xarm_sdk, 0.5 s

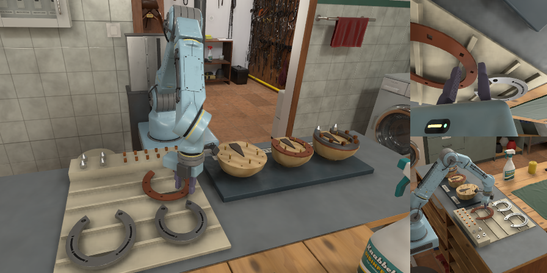R 584 -32 38, -1 -1 -100, 74 68 -1, 33. Base. Camera 1159 -196 486, -85 30 -44, 31 95 3
arm.set_servo_cartesian([584.3, -32.4, 38.4, -179.3, 0.2, 132.7])
arm.set_gripper_position(388)
base.move(0.0, 0.0, 0.0)

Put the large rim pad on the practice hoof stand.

arm.set_servo_cartesian([581.5, -34.9, 31.3, -179.6, 0.6, 132.6])
arm.set_gripper_position(0)
base.move(0.0, -0.1, 0.0)
